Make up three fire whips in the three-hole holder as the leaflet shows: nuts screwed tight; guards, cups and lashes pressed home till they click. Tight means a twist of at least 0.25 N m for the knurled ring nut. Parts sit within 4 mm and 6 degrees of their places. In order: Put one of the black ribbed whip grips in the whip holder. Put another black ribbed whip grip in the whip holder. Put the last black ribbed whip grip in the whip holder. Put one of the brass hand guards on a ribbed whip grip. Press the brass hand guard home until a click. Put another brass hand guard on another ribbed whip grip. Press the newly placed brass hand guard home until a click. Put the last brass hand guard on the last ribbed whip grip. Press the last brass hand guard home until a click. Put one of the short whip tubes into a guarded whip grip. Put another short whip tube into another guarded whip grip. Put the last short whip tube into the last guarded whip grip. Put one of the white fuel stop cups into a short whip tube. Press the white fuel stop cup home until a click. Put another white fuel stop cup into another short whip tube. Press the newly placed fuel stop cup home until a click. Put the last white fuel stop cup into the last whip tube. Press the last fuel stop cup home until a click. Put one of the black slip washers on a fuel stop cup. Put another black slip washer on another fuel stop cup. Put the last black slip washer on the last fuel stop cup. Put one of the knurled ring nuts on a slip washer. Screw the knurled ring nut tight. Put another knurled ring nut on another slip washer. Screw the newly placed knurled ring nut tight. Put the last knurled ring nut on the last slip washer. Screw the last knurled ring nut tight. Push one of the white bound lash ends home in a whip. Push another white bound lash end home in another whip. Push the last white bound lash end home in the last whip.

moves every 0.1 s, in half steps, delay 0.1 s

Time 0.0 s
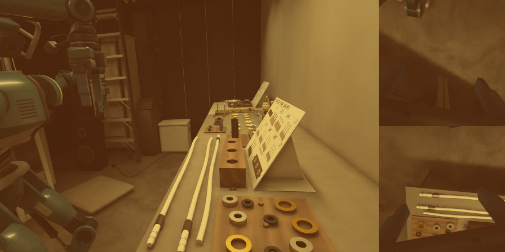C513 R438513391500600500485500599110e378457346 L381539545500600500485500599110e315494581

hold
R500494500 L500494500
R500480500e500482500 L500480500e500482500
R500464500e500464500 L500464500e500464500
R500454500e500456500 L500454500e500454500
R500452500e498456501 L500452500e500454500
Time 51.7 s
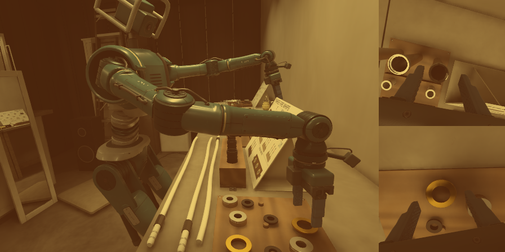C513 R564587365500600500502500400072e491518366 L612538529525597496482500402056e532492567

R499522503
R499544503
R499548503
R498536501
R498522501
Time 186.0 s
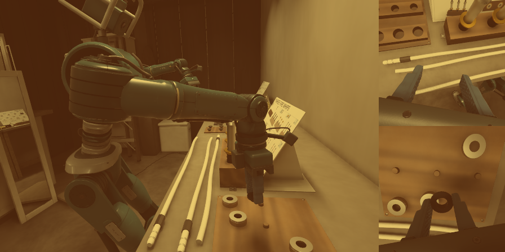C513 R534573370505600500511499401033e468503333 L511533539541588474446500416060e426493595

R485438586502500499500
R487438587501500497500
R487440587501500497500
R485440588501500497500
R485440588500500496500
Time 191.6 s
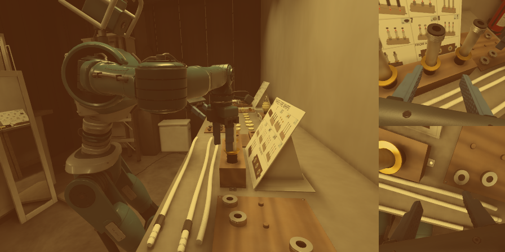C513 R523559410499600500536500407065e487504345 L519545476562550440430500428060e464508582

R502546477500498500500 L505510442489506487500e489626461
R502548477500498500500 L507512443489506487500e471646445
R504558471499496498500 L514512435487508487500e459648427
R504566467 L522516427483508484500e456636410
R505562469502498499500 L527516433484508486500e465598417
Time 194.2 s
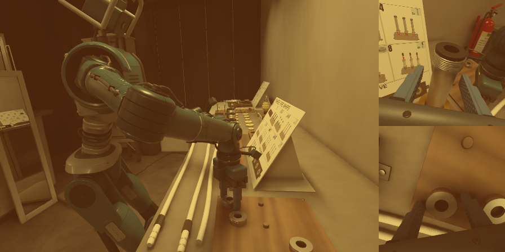C513 R525596397500600500541500409055e481514342 L537554437562522425423500436053e460561537

R500500500500500500460 L500500500500500500460
R500500500500500500490 L500500500500500500460
R500500500500500500490
R500498500500500500490
R500490500
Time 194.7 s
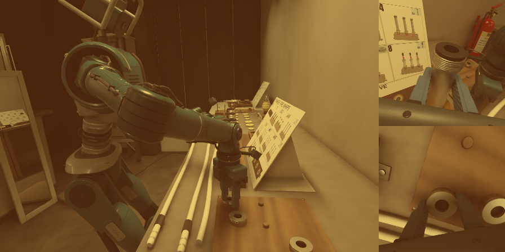C513 R525596397500600500541500409045e481514342 L537554437562522425423500436032e460561537

R501474502500494500500
R504446507500472500500
R510420515500450500500
R513406522500442500500
R514400529500444500500
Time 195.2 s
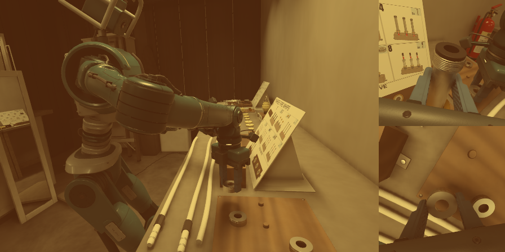C513 R527579400500600500567500426045e482509342 L537554437562522425423500436032e460561537

R517400534498446501500e531466518
R519402538498446501500
R520402539500444500500
R521404543500442500500
R522408549500438500500
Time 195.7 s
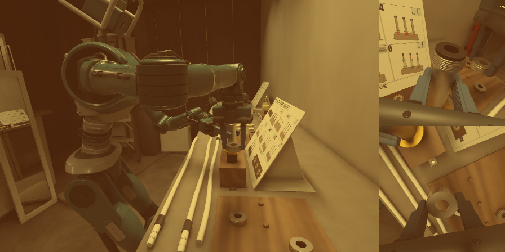C513 R531554409500600500594500466045e489502346 L537554437562522425423500436032e460561537

R523414556500432500500
R522426563499426498500
R522444567499428498500
R519470564500440500500
R513490554500458500500
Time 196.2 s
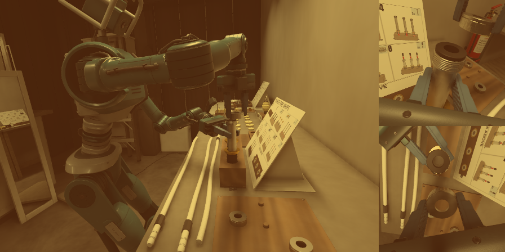C513 R538534428500600500594500535045e503494364 L537554437562522425423500436032e460561537

R506500530500480500500
hold
hold
R500500500502500499500
R500500500
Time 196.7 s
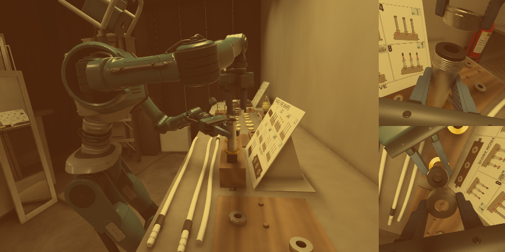C513 R539534432500600500590500543045e505494367 L537554436562522425423500436032e460561537

R498500501e501494502
R495502512e503494505
R489506523
R485510528
R485512528
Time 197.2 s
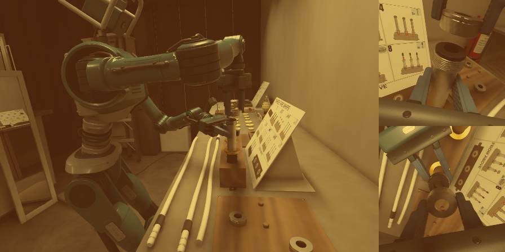C513 R537535435500600500590500543045e506494368 L537554437562522425423500436032e460561537

R489516519
R496520509
R498518505
R499516503
R500512500
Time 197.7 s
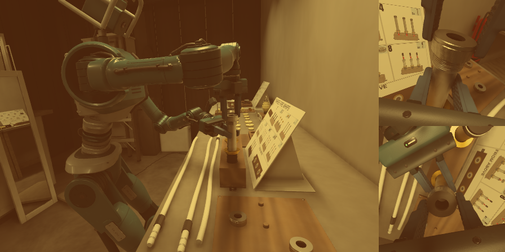C513 R535539439500600500590500543045e507496370 L537554436562522425423500436032e460561537

R500510500500510500500
R500508500500548500500
R500508500500588500500
R500508500500604500500
R500508500501606502500
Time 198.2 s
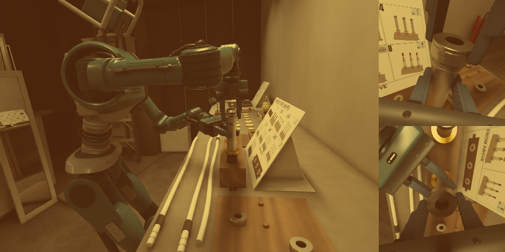C513 R535540439500600500600500499045e507496370 L537554437562521425423500436032e460561537

R500508500501608502500
R498508501501608502500
R498508501501608502500e501496497
R498508501501608502500
R498508501501606502500
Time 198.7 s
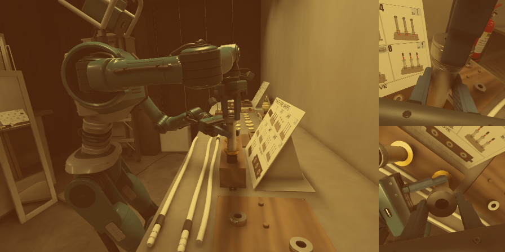C513 R535540439501600500552499415045e507496370 L537554437562522425423500436032e460561537

R498508501501606502500
R498508501502608504500
R499508503504608503500
R501508502503608501500
R501508502503606501500
